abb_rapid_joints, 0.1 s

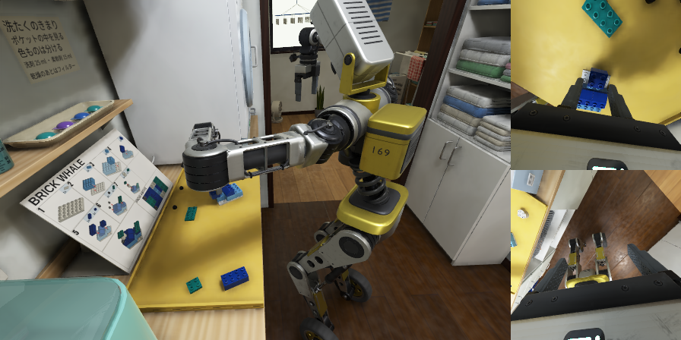R joints 132 43 -94 117 -52 98 -105, 311 -142 290, 0 0 -100, 0 -100 0, 110. L joints 115 74 -121 116 -86 81 -68, 372 336 73, -1 -1 -100, 95 -30 0, 45. Torso joints 391. Base. Camera -214 734 571, 59 -61 -53, -74 -67 -6
T_ROB_R: MoveAbsJ [131.5,43.3,-94.0,116.9,-51.9,98.0,-104.8], vmax, fine, tool0;
T_ROB_R: g_MoveTo 110.0;
T_ROB_L: MoveAbsJ [115.2,74.4,-121.4,116.0,-86.3,80.7,-68.0], vmax, fine, tool0;
T_ROB_L: g_MoveTo 45.4;
Set_torso [391.3];
Set_base [0.0,0.0,0.0];

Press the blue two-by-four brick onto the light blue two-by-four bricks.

T_ROB_R: MoveAbsJ [131.5,43.3,-94.0,116.9,-51.9,98.0,-104.7], vmax, fine, tool0;
T_ROB_L: MoveAbsJ [117.1,78.9,-120.6,118.7,-86.6,84.0,-64.7], vmax, fine, tool0;
T_ROB_L: g_MoveTo 58.4;
Set_base [-0.1,0.1,0.0];
